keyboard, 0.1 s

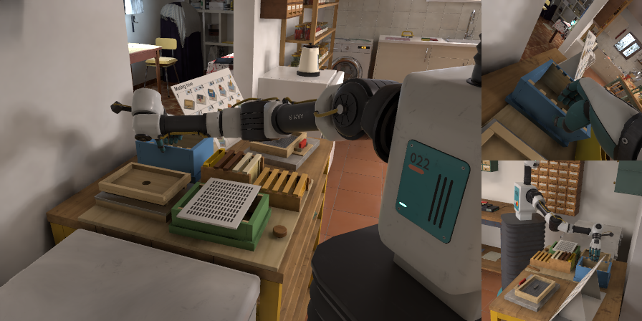R -237 446 1084, 3 98 19, 17 -19 97, 32, tips 15 24 124, 21 70 125, 4 70 125, -12 71 122, -28 73 109. Base. Camera 572, 1 42 91, 100 -1 0

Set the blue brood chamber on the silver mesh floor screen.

> f13
